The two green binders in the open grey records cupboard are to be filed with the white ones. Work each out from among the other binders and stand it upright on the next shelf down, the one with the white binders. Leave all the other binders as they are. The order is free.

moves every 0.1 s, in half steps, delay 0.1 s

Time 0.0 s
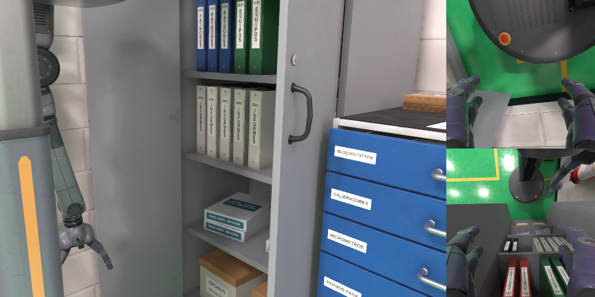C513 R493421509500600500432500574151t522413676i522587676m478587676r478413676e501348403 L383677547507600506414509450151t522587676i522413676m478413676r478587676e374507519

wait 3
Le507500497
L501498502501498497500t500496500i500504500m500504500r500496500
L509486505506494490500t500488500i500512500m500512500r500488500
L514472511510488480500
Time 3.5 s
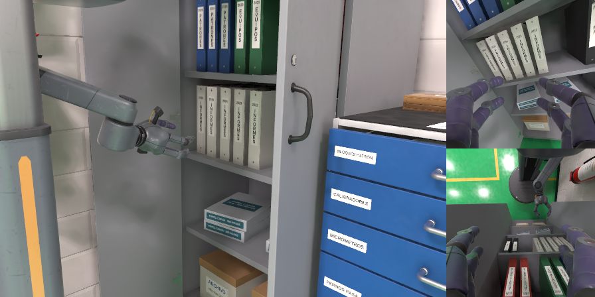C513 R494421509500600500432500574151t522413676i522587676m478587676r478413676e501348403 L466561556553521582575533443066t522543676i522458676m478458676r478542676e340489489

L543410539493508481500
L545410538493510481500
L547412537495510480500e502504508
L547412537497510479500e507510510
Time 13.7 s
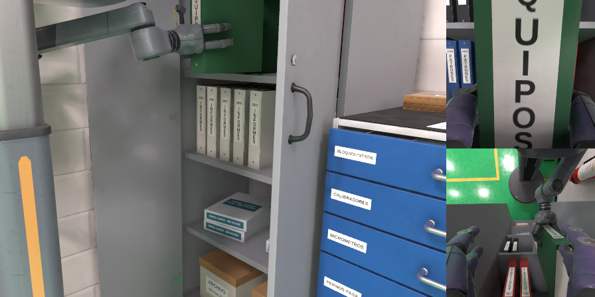C513 R494421509500600500432500574151t522413676i522587676m478587676r478413676e501348403 L495483557569485571571500430049t522535676i522467676m478467675r478535674e341494501

L497590479503502496500
L506594490503504496500
L509596496504504498500
L506592495504504498500
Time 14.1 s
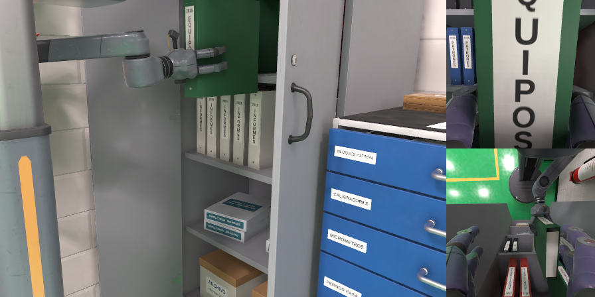C513 R494421509500600500432500574151t522413676i522587676m478587676r478413676e501348403 L493502551570485570571500429049t522535676i522466676m478467675r478535674e340494507

L504582494
L504566494503502496500e523516529
L505548496501502497500
L504528498502502499500
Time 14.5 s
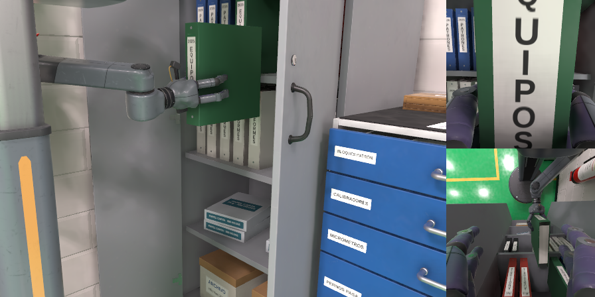C513 R494421509500600500432500574151t522413676i522587676m478587676r478413676e501348403 L495523550572484568569500427049t522535676i522467676m478467675r478535674e345499514

L500510500
hold
hold
hold
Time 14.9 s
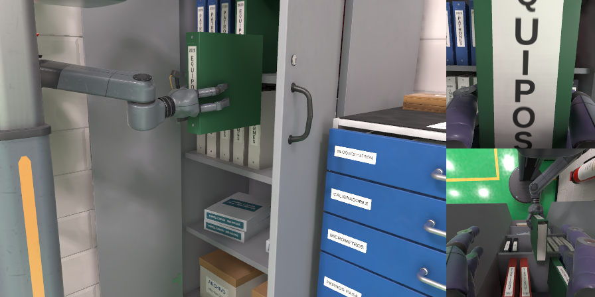C513 R494422509500600500432500574151t522413676i522587676m478587676r478413676e501348403 L495526550572485567568500427049t522535676i522467676m478467675r478535674e346499514

hold
L500494500503500496500
L499492498
L499492498505500496500
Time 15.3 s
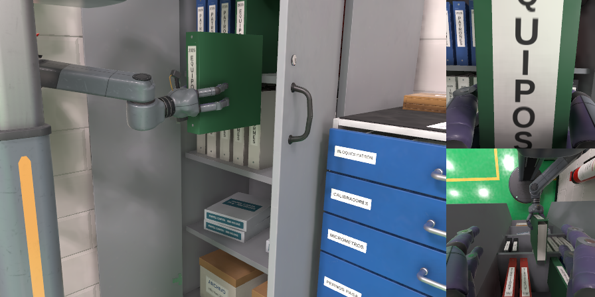C513 R494422509500600500432500574151t522413676i522587676m478587676r478413676e501348403 L495526549572484567568500427049t522535676i522467676m478467675r478535674e346499514

hold
hold
hold
R497502499 L500498500
R497514499e500516500 L500508500e499516503
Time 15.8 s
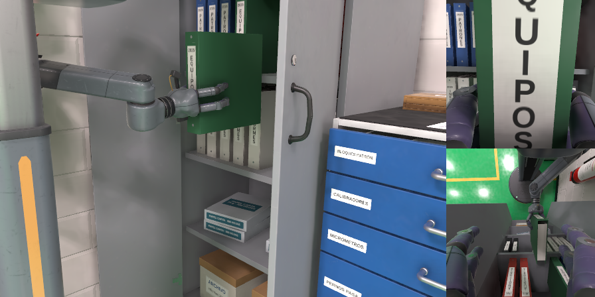C513 R494422509500600500432500574151t522413676i522587676m478587676r478413676e501348403 L495526549572484567568500427049t522535676i522467676m478467675r478535674e346499515

R499528498e500532500 L499522498e498530501
R499532498e499538498 L499528498503500496500i500536486r500474493e499536503
R499524498e499526498 L500518500e500528504
Re500512500 Le501514506
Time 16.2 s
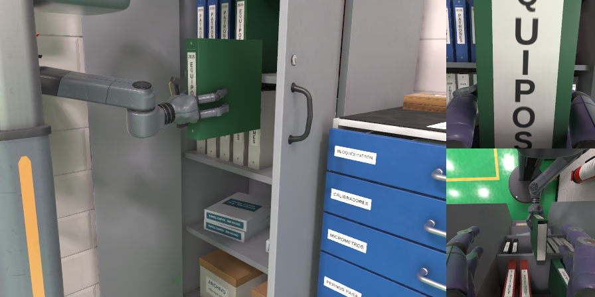C513 R494427509500600500432500574151t522413676i522587676m478587676r478413676e501353403 L495531549572484567568500427049t522535676i522467676m478467675r478535674e346504514

hold
hold
hold
L500496500
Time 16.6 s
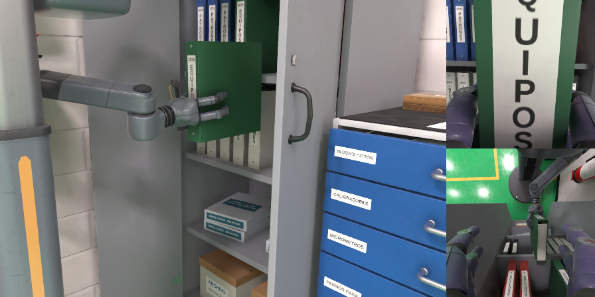C513 R494428509500600500432500574151t522413676i522587676m478587676r478413676e501355403 L495532549572483567568500427049t522535676i522467676m478467675r478535674e346506515

L500500500
L501512497
L502526495
L504546494
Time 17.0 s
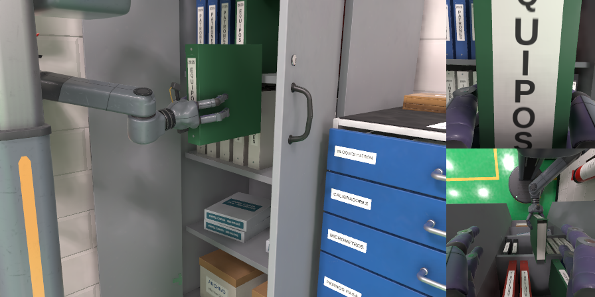C513 R494428509500600500432500574151t522413676i522587676m478587676r478413676e501355403 L495535549572483567568500427049t522535676i522467676m478467675r478535674e346506515

L506562495
L507580492
L512590492
L520594499
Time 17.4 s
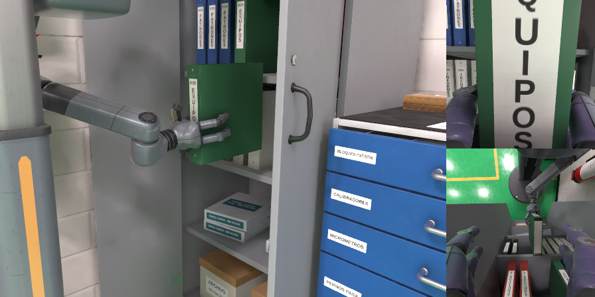C513 R494428509500600500432500574151t522413676i522587676m478587676r478413676e501355403 L497551547572483567568500427049t522535676i522467676m478467675r478535674e353509516

L529584510e571518514
L548554535e571514523
R497500499 L564526554e569510522
L571504563t500474491r500470490e562506523
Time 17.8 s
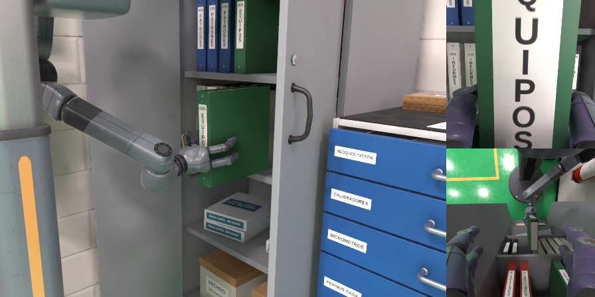C513 R494428509500600500432500574151t522413676i522587676m478587676r478413676e501355403 L505567552572482567568500427049t522535676i522467676m478467675r478535674e369513518

L565498562500502500500e552504526
L561492562e551502527
L561492557e557500526
L562492559e562496528
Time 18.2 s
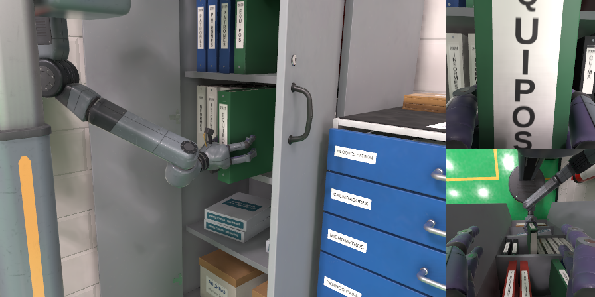C513 R494428509500600500432500574151t522413676i522587676m478587676r478413676e501355403 L520568566573483567568500426049t522535675i522466676m478467675r478535674e383515523

L562492559e566492526
L556494551e561490524
L544496541e552490519
L529502528500500500500e538490515
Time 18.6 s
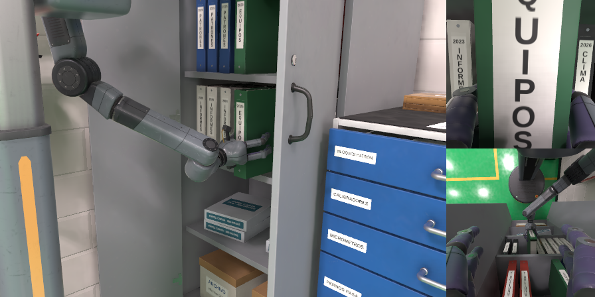C513 R494428509500600500432500574151t522413676i522587676m478587676r478413676e501355403 L533568578573483567568500426049t522535675i522467676m478467675r478535674e397513528

L517508516498500501500e529492508
L507514505498500501500e521494503
L502518504497500504500t500481495i500526492m500526492r500479495e514496502
L500510500t500495499i500508498m500508498r500494499e507496501
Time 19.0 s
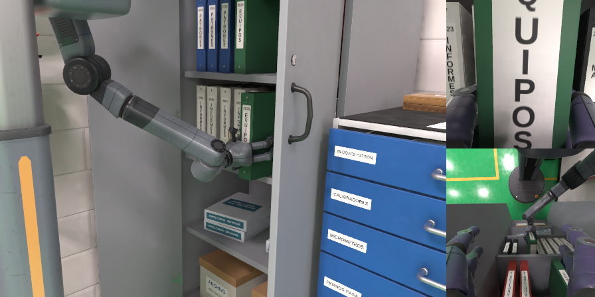C513 R494428509500600500432500574151t522413676i522587676m478587676r478413676e501355403 L536572581573487567568500426049t522535675i522466676m478466675r478535674e404512530

Lt500501500i500499500m500499500r500501500
Lt500502500i500498500m500498500r500502500
L494504496t500503500i500497500m500497500r500503500
L486504489t500504500i500496500m500496500r500504500
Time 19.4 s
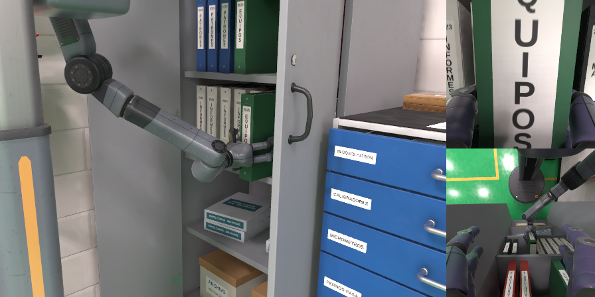C513 R493428509500600500432500574151t522413676i522587676m478587676r478413676e501355403 L537572581573487567568500426055t522537676i522464676m478464676r478538675e405511530

L477504480t500505500i500493500m500494500r500506501
L467502469i500495500r500504501
L457500461r500502501
L448500452500500500500
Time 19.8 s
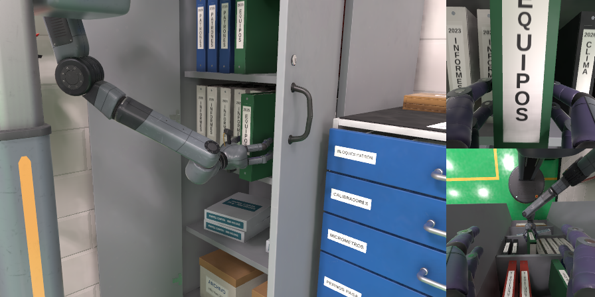C513 R493428509500600500432500574151t522413676i522587676m478587676r478413676e501355403 L531573576573488567568500426065t522542676i522458676m478458676r478543676e400513528

L443500447
L445500451
L452500457t500495500i500505500m500505500r500495500e454502487
L464498466t500488500i500512500m500512500r500488500e468500493
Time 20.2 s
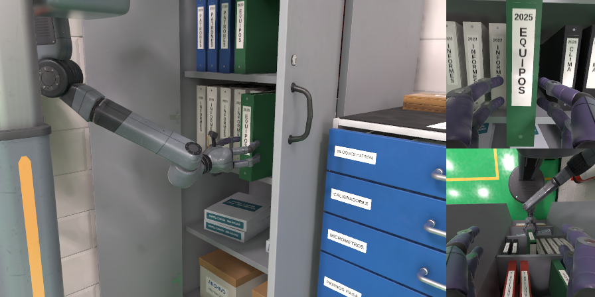C513 R493428509500600500432500574151t522413676i522587676m478587676r478413676e501355403 L519573565573488567568500426066t522543676i522458676m478458676r478543676e386515523

L475500476i500512500r500488500
L490500489t500488500i500512500m500512500r500488500
L496502497t500488500i500512500m500512500r500488500
Lt500499500i500502500m500501500r500499500
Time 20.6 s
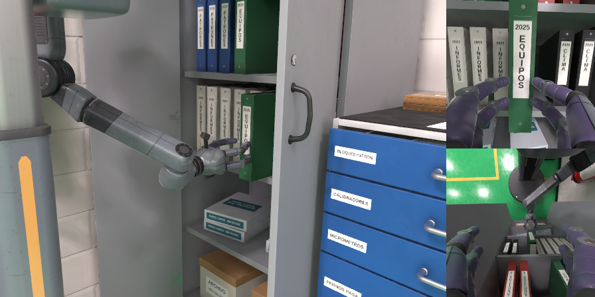C513 R493428509500600500432500574151t522413676i522587676m478587676r478413676e501355403 L515573561573488567568500426038t522528676i522471676m478471676r478529676e381514522

Lt500493498i500512497m500511497r500489497
Lt501496500i500505500m500504500r500496500
Lt500496500i500504500
Lt500501501m500499501r500500501
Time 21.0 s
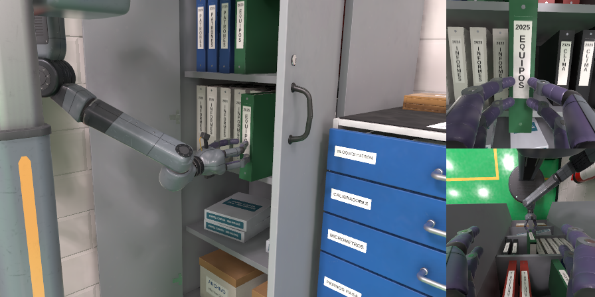C513 R493428509500600500432500574151t522413676i522587676m478587676r478413676e501355403 L515573561573488567568500426021t522521675i522481675m478479675r478521675e381514522

Lt500491497i500514495m500514495r500486495
Lt500501500i500501500m500501500r500499500
L500502500t500495499i500508498m500508498r500492498
Lt500504502i500493503m500494503r500506503
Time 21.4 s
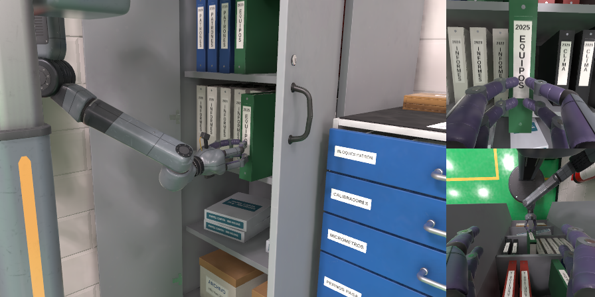C513 R493428509500600500432500574151t522413676i522587676m478587676r478413676e501355403 L515573561573488567568500426013t522518674i522486674m478485674r478515674e381514522

Li500494502
hold
hold
L504498505
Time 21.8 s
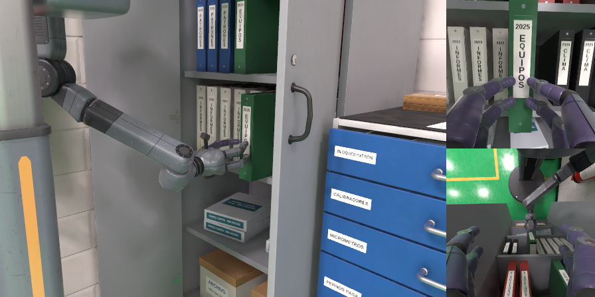C513 R493428509500600500432500574151t522413676i522587676m478587676r478413676e501355403 L515573561573487567568500426020t522520676i522481676m478481676r478519676e381514522

L514498511
L522500518
L531500527
L540500536m500499500
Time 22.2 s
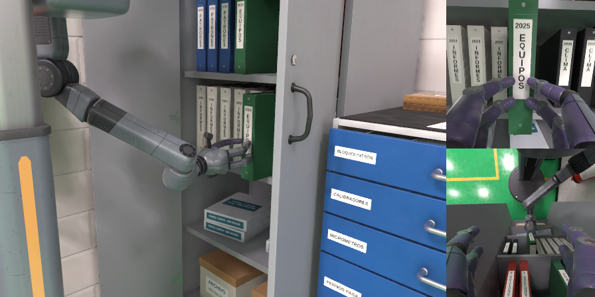C513 R493428509500600500432500574151t522413676i522587676m478587676r478413676e501355403 L518573563573487567568500426021t522520676i522480676m478481676r478520676e383514522

L546500544r500501500
L551500551
L555500553
L553500550m500499501
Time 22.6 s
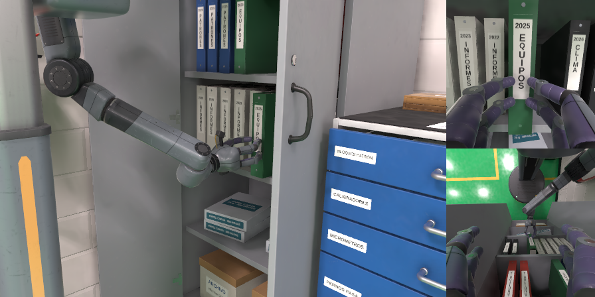C513 R493428509500600500432500574151t522413676i522587676m478587676r478413676e501355403 L528573572573487567568500426021t522520676i522480676m478481675r478520676e393514525

L548500543m500498501
L538500537
L529498528
L510494515r500502501
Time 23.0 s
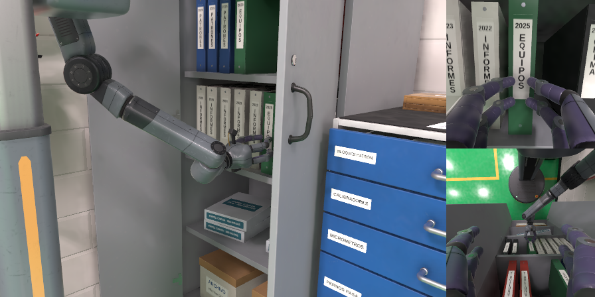C513 R493428509500600500432500574151t522413676i522587676m478587676r478413676e501355403 L537573581573487567568500426021t522520676i522480676m478480676r478520676e405512529

L487484500502500499500t500501500i500499500m500497501r500503501e470506508
L463472492t500509500i500491500m500488501r500512500
L445458487503500496500t500517500i500482500m500483500r500517500
L437442489t500520500i500479500m500481500r500519500
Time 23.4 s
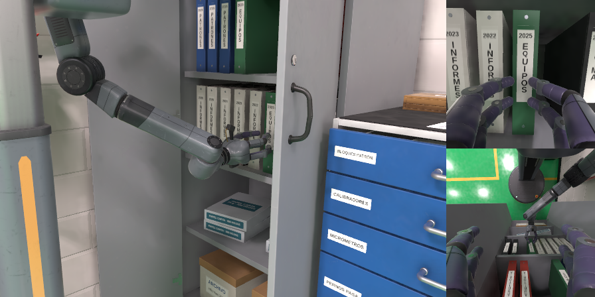C513 R494428509500600500432500574151t522413676i522587676m478587676r478413676e501355403 L533569581573487567568500426031t522525676i522476676m478474677r478526676e400513530

L437428493503500496500m500487499r500513500
L444420503
L452416510
L458412518500500500500e422490496
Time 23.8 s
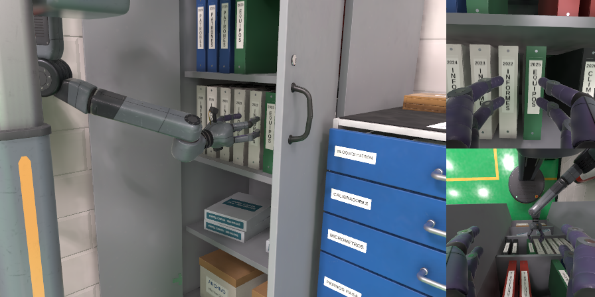C513 R493428509500600500432500574151t522413676i522587676m478587676r478413676e501355403 L520553580573485567568500426065t522542676i522458676m478458676r478542676e377514528

L460410524498500501500
L465408528498500501500
L467410527499500503500
L465410528
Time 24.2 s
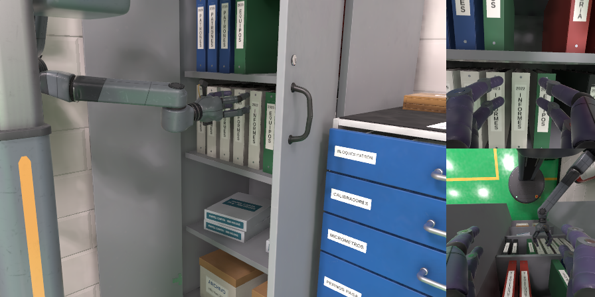C513 R493428509500600500432500574151t522413676i522587676m478587676r478413676e501355403 L511533586573488567568500426066t522543676i522457676m478458676r478542676e361512525

L465412528498500501500e457486481
L464412526e461486483
L462412527e463486489
L464416526500498500500e465486501
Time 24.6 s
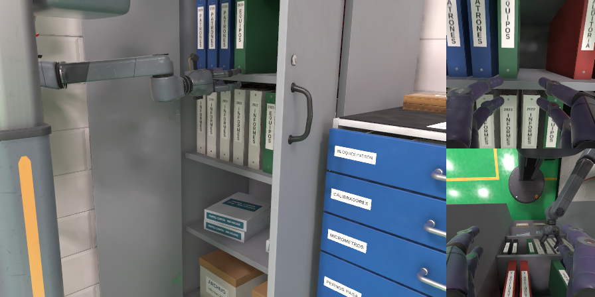C513 R493428509500600500432500574151t522413676i522587676m478587676r478413676e501355403 L502511592573490567567500426066t522543676i522457676m478458676r478542676e350508519

L468422522
L476438519
L485456514
L494474510
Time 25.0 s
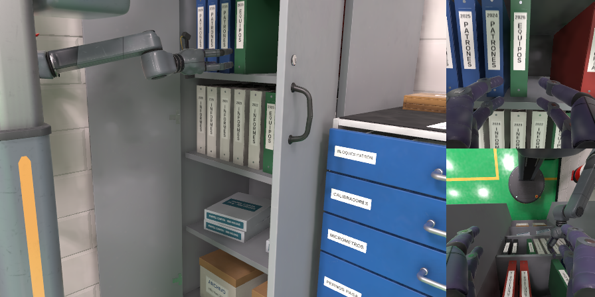C513 R493428509500600500432500574151t522413676i522587676m478587676r478413676e501355403 L497499596573490568568500427066t522543676i522457676m478458676r478542676e345505522

L498488505
hold
hold
hold
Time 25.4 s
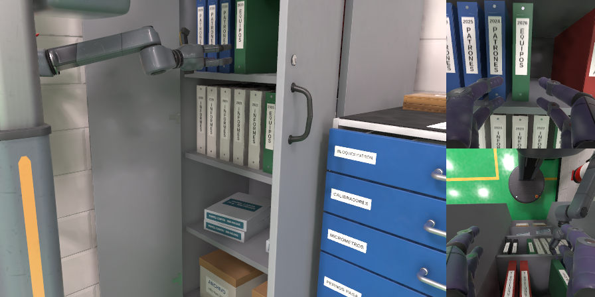C513 R493428509500600500432500574151t522413676i522587676m478587676r478413676e501355403 L497496597573490568568500427066t522543676i522457676m478458676r478542676e343505525

L511500508
L523500520
L539502530
L550502538
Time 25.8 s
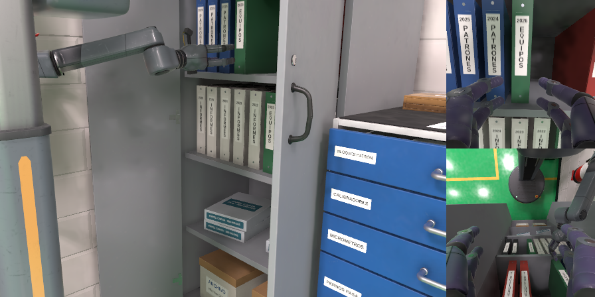C513 R493428509500600500432500574151t522413676i522587676m478587676r478413676e501355403 L500496600573489568568500427066t522543676i522457676m478458676r478542676e346506527

L552500544
L550500543
L539500534
L528500526
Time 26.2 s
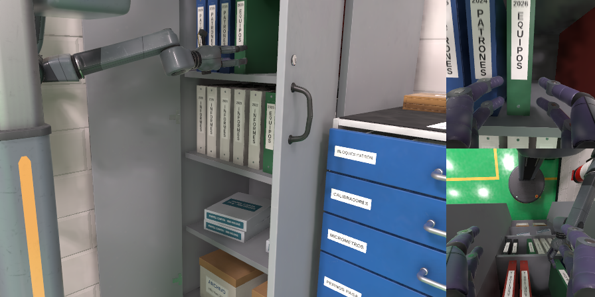C513 R494428509500600500432500574151t522413676i522587676m478587676r478413676e501355403 L511497609573489568568500427066t522543676i522457676m478458676r478542676e357510536

L522500518
L517498512t500496500i500504500m500499501r500495500
L513500509t500495500i500505500
Lt500495500i500501500m500500501r500495500
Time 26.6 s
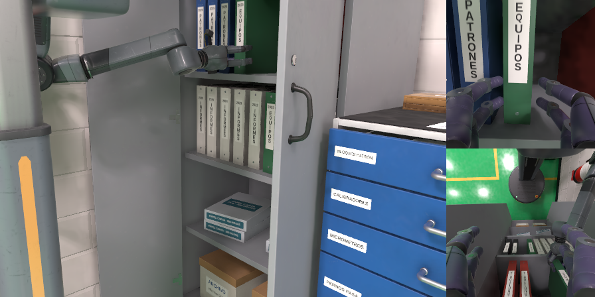C513 R493428508500600500432500574151t522413676i522587676m478587676r478413676e501355403 L515496612572490568569500427064t522541676i522458676m478458676r478540676e363510540

L504500505t500495500i500499500m500499500r500494500
Lt500495500r500494500
Lt500495500r500494500
Lt500495500r500494500
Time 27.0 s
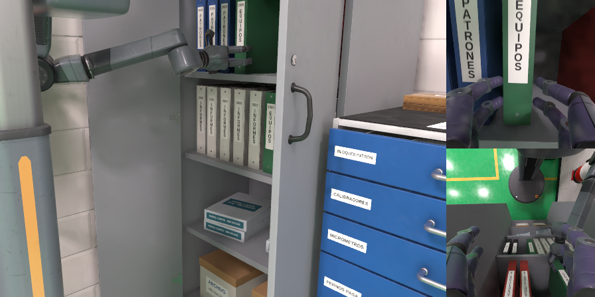C513 R493428509500600500432500574151t522413676i522587676m478587676r478413676e501355403 L516496612572490568569500427057t522534676i522457676m478458676r478533676e363511540

L502500504t500495500r500494500
Lt500495500r500494500
Lt500499500i500501500m500501500r500498499
Lt500491497i500516497m500516497r500485495
Lt500482493i500531492m500530492r500473489
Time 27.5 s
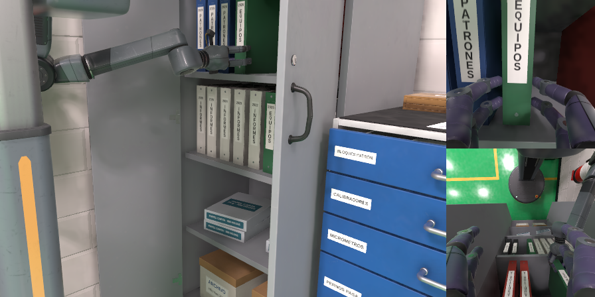C513 R493428509500600500432500574151t522413676i522587676m478587676r478413676e501355403 L516496612573490568568500427054t522530676i522457676m478457676r478529676e364511540

L499500503t500475490i500540488m500540488r500463484
L490500494i500538488e489500492
L479500484m500537489e476498483
L465500468500502500500e463494474
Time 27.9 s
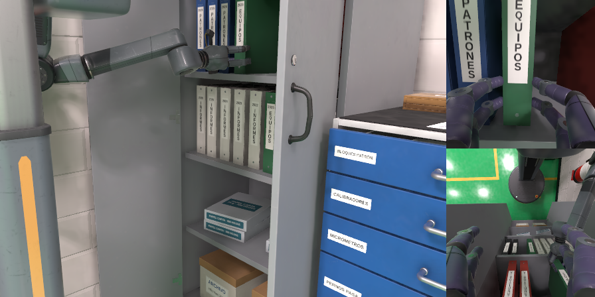C513 R494428509500600500432500574151t522413676i522587676m478587676r478413676e501355403 L515496612573490568568500427049t522528675i522460675m478460675r478528676e363511540

L454500456
L443498447
L439498443
L442498444
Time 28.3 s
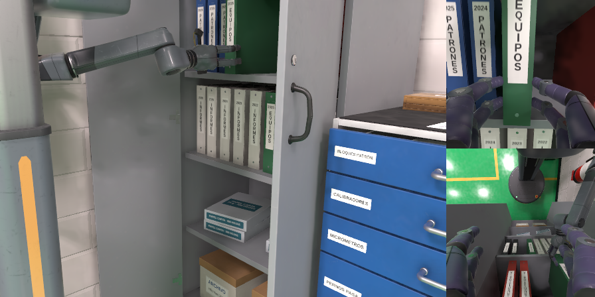C513 R493428509500600500432500574151t522413676i522587676m478587676r478413676e501355403 L505496603573490567567500426049t522528675i522460675m478460675r478528676e353509533

L450498451
L460498464e464482453
L472498474t500482494i500528493m500528493r500472490
L484498486t500494499i500510499m500510499r500490498
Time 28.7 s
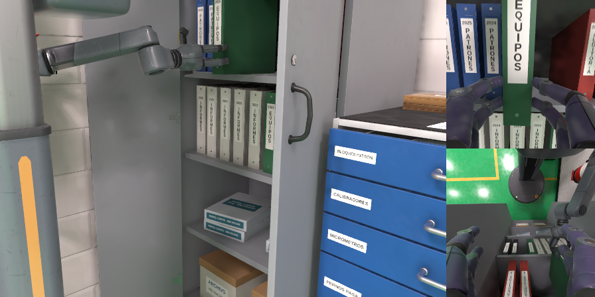C513 R494428509500600500432500574151t522413676i522587676m478587676r478413676e501355403 L495496593574490567567500426049t522528675i522460675m478460675r478528676e342504523

L493498495t500501500i500499500m500499500r500501500
L493498503t500502500i500498500m500498500r500502500
L489498510t500503500i500497500m500497500r500503500
Lt500503500i500496500m500496500r500503500
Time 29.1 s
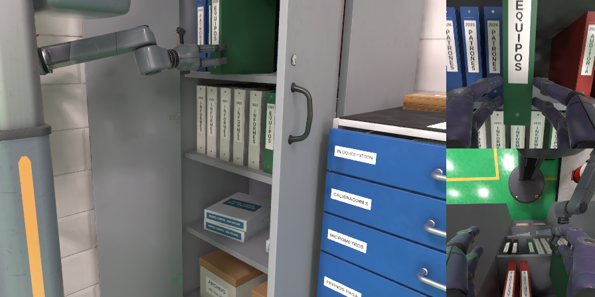C513 R494428509500600500432500574151t522413676i522587676m478587676r478413676e501355403 L494496593573490567567500426055t522531676i522458676m478458675r478532676e340503521

Lt500513499i500493500m500492500r500513499
Lt500514499i500496500m500495500r500514499
Lt500509500i500499500m500499501r500510500
Lt500501500i500504500m500504500r500503500
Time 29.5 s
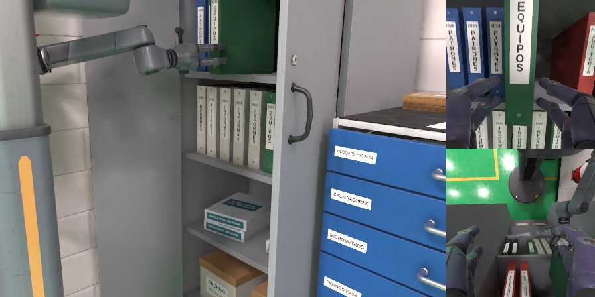C513 R493428509500600500432500574151t522413676i522587676m478587676r478413676e501355403 L493496593573490567568500426073t522545675i522452676m478451675r478544676e339503521

Lm500505500r500499500
L504498503502500499500
L511492513
L520486523503500496500
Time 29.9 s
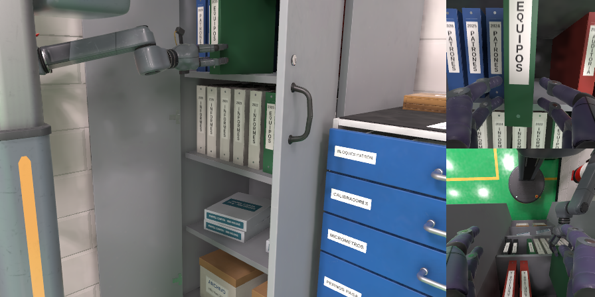C513 R493428509500600500432500574151t522413676i522587676m478587676r478413676e501355403 L494495594573489567568500426069t522544676i522456676m478456676r478544676e341503522

L529480533505500496500
L538476537505502496500
L542474540505502493500
L536474538505502493500
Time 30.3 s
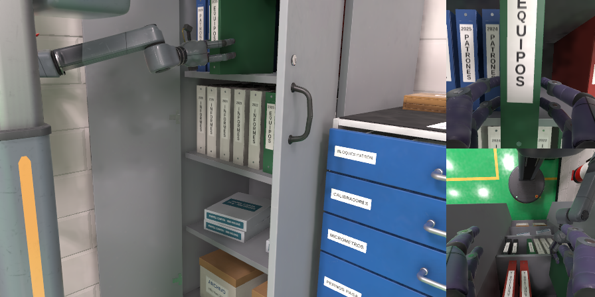C513 R493428509500600500432500574151t522413676i522587676m478587676r478413676e501355403 L502490602573483566567500426069t522544676i522456676m478456676r478544676e349507529

L532476533505502496500
L527482527503502496500
L519486522503500496500
L513492514
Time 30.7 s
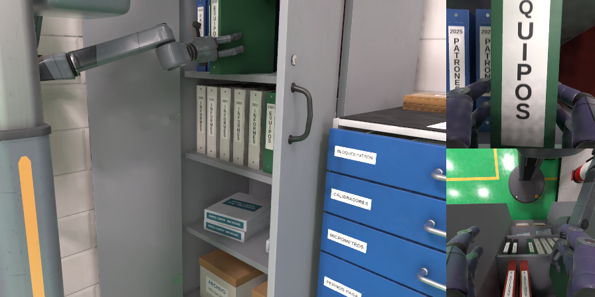C513 R493428509500600500432500574151t522413676i522587676m478587676r478413676e501355403 L507486608573479565567500425069t522544676i522456676m478456676r478544676e355509533

hold
L500498500
hold
Lt500495500i500505500m500505500
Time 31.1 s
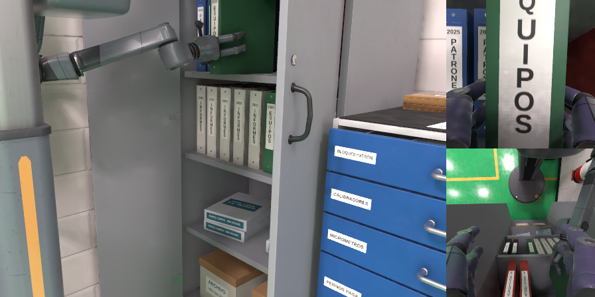C513 R493428509500600500432500574151t522413676i522587676m478587676r478413676e501355403 L508485609573478565567500426069t522544676i522456676m478456676r478544676e357510535

hold
Li500505500m500505500
Lt500501500i500505500m500505500
Li500505500m500505500
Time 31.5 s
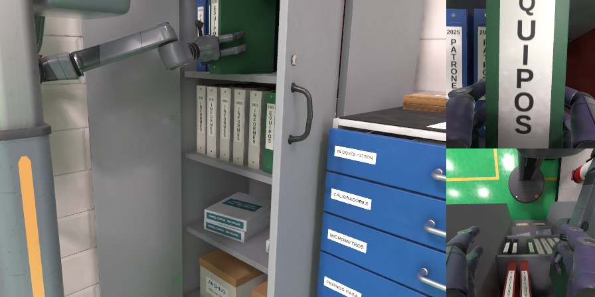C513 R494428509500600500432500574151t522413676i522587676m478587676r478413676e501355403 L509485609573478565567500426060t522541676i522461676m478461676r478544676e357510535

Li500505500m500505500
Li500505500m500505500
Li500505500m500505500
Li500505500m500505500
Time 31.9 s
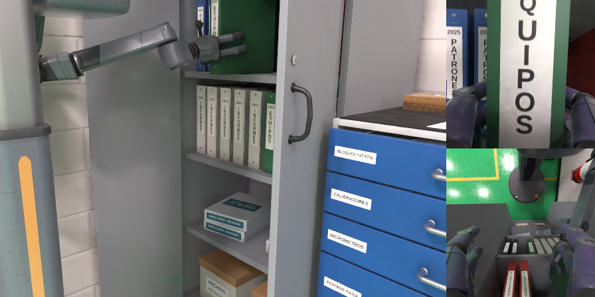C513 R493428509500600500432500574151t522413676i522587676m478587676r478413676e501355403 L508485609573478565567500426056t522542676i522467676m478467676r478544676e357510535

Li500505500m500504500
Lt500496500i500506499m500506499r500494500
Lt500485497i500520493m500519494r500479496
Lt500476494i500532487m500531488r500467491
Lt500474493i500536485m500535486r500465490
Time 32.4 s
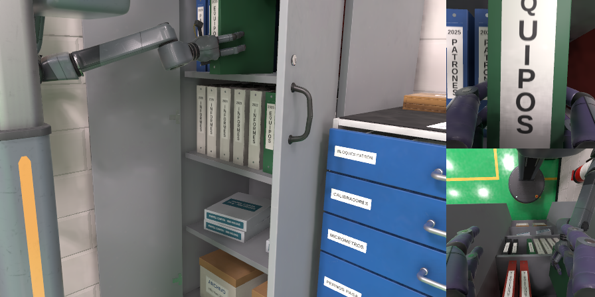C513 R493428509500600500432500574151t522413676i522587676m478587676r478413676e501355403 L508485609572478566567499426052t522541676i522470676m478470676r478541676e357510535

L499496498502502499500m500535486
L493488495504502498500
L489480487505500496500
L485472478505500496500
